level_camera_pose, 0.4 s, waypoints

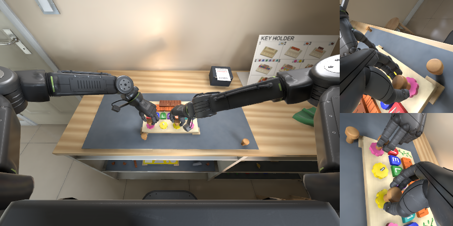R 35 504 313, 2 100 -1, -75 3 66, 28, tips 13 19 105, 21 59 106, 5 60 106, -9 36 47, -18 35 42. L -95 502 316, -2 100 0, -94 -2 34, 26, tips 14 -19 105, 20 -58 104, 4 -58 105, -8 -36 47, -18 -35 43. Base. Head 0 54. Camera 569, 0 81 59, 100 0 0
R509626328502600499425503566028t500500500i500500500m500500500r500500500l500500500 L476625329498600500406498534026t500500500i500500500m500500500r500500500l500500500 B500500500 E500500

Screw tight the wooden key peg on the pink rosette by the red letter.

R509625329500600500402500520029t500499500i500500499m500500499 L476625329499600500402499482026l501502501 E501500
